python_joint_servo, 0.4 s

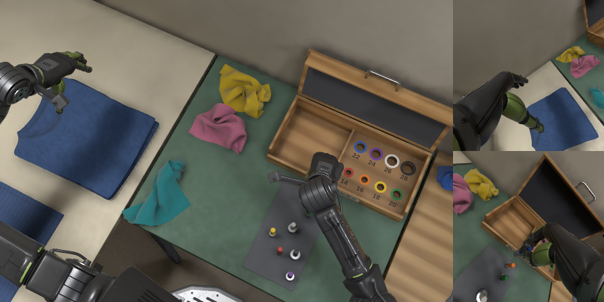R joints 61 31 -50 104 41 -93 44, 545 -125 1001, 0 -1 -100, 99 13 -1, 0, tips 17 41 123, 24 49 124, 6 60 125, -10 43 55, -22 42 50. L joints 3 109 24 97 104 -77 15, 421 450 1226, 0 0 -100, -100 -1 0, 96, tips 15 12 123, 21 -106 124, 4 -106 125, -13 -107 122, -28 -104 102. Torso joints 432. Base. Camera 84 -174 2371, 29 19 -94, 45 -89 -4
right.servo_j([1.073, 0.537, -0.872, 1.813, 0.718, -1.623, 0.767])
right.gripper.move(0.000)
right.move_thumb(0.017, 0.041, 0.123)
right.move_index(0.024, 0.049, 0.124)
right.move_middle(0.006, 0.060, 0.125)
right.move_ring(-0.010, 0.043, 0.055)
right.move_little(-0.022, 0.042, 0.050)
left.servo_j([0.056, 1.899, 0.414, 1.698, 1.817, -1.345, 0.267])
left.gripper.move(0.096)
left.move_thumb(0.015, 0.012, 0.123)
left.move_index(0.021, -0.106, 0.124)
left.move_middle(0.004, -0.106, 0.125)
left.move_ring(-0.013, -0.107, 0.122)
left.move_little(-0.028, -0.104, 0.102)
torso.move(0.432)
base.move(0.000, 0.000, 0.000)

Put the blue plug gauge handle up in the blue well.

right.servo_j([1.125, 0.496, -0.859, 1.550, 0.701, -1.508, 0.653])
right.move_thumb(0.017, 0.063, 0.113)
right.move_index(0.021, 0.040, 0.120)
right.move_middle(0.005, 0.043, 0.117)
right.move_ring(-0.010, 0.043, 0.056)
left.servo_j([0.058, 1.898, 0.414, 1.698, 1.816, -1.346, 0.266])
